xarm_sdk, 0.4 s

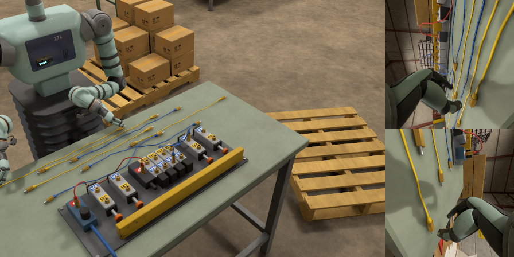R 294 -388 46, 8 -62 -78, 100 7 4, 19, tips 13 18 105, 13 61 105, 5 37 63. L 298 135 51, 6 66 -75, -100 -1 -9, 19, tips 13 -17 104, 13 -61 105, 5 -37 63. Base. Camera 1430 -464 1036, -58 52 -63, 66 75 2
right.set_servo_cartesian([294.5, -387.8, 45.6, 177.3, 38.8, 92.6])
right.set_gripper_position(199)
right.move_thumb(12.6, 17.5, 104.6)
right.move_index(12.5, 61.3, 105.1)
right.move_middle(5.5, 36.8, 62.7)
left.set_servo_cartesian([298.0, 135.0, 50.7, -172.8, 41.0, -84.7])
left.set_gripper_position(202)
left.move_thumb(12.6, -17.1, 104.0)
left.move_index(12.8, -61.1, 105.1)
left.move_middle(5.2, -36.6, 62.5)
base.move(0.0, 0.0, 0.0)

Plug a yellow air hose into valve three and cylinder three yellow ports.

right.set_servo_cartesian([283.6, -388.1, 36.7, 181.5, 44.7, 91.8])
right.set_gripper_position(198)
right.move_thumb(12.7, 17.1, 104.5)
right.move_index(12.5, 60.6, 105.1)
right.move_middle(5.4, 36.8, 62.8)
left.set_servo_cartesian([277.7, 135.6, 37.8, -181.6, 45.2, -90.3])
left.set_gripper_position(204)
left.move_thumb(12.7, -17.0, 104.0)
left.move_index(12.6, -61.1, 105.0)
left.move_middle(5.2, -36.7, 62.6)
